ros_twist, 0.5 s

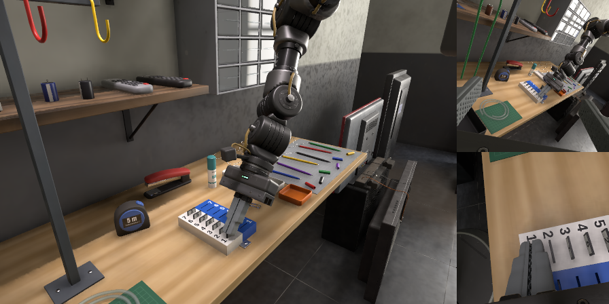R 326 -360 43, 43 44 -79, 71 -71 0, 1. L 551 111 323, -13 -99 -10, -97 10 23, 110. Camera 360 99 395, -6 -93 -37, -100 7 -1

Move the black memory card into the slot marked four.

right_twist: {linear: {x: 0.000, y: 0.000, z: 0.037}, angular: {x: 0.00, y: 0.00, z: 0.00}}
right_gripper: {position: 0.000}
left_twist: {linear: {x: 0.000, y: 0.000, z: 0.000}, angular: {x: 0.00, y: 0.00, z: 0.00}}
left_gripper: {position: 0.110}
